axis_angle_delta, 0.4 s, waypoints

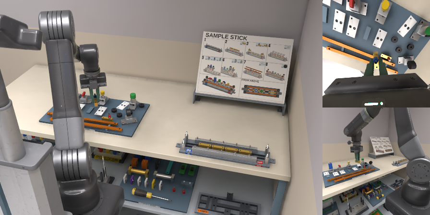R 511 128 120, 0 1 -100, 47 -88 -1, 13. Base. Camera -699 -518 933, 81 23 -54, 26 -96 -1

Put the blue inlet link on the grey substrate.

position: -2.7 -15.5 0.7; rotation: -0.03 0.00 1.00 20.4; gripper: 0.0
